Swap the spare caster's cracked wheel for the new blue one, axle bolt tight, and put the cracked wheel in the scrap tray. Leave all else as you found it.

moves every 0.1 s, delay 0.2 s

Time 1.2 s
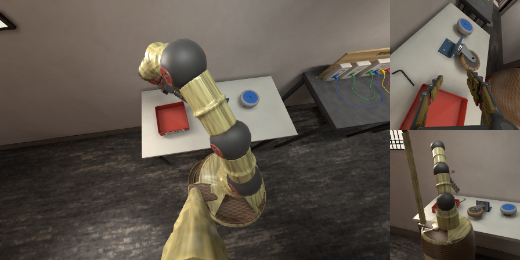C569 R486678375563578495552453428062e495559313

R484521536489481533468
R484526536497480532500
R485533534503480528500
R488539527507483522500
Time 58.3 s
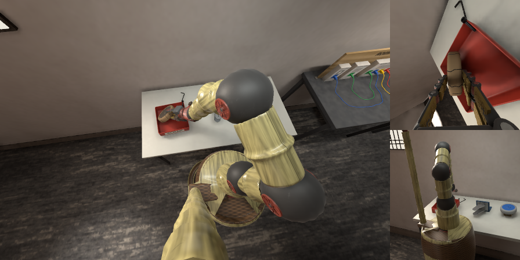C569 R459699356441571538560570462039e525556289

R502502499
R502502499
R502503498
R501497499
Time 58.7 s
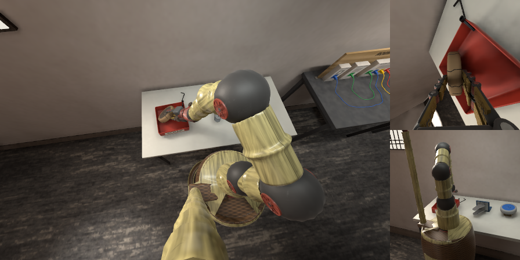C569 R459701356441571538560570462039e525558289

R501496499500500500500
hold
hold
hold
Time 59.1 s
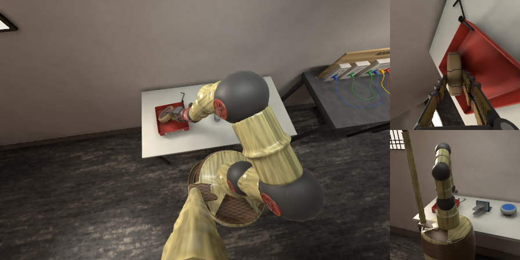C569 R459701356440571538560570462039e524558290

hold
R501498499500500500540
R501498499500500500540
R501498499500500501540
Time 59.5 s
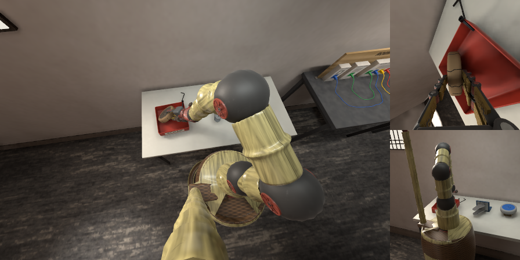C569 R459701356440571538560570462039e525558290

R501498498501500501540
R501498499501500501540
R501498499500500500540
R501498499500500500534
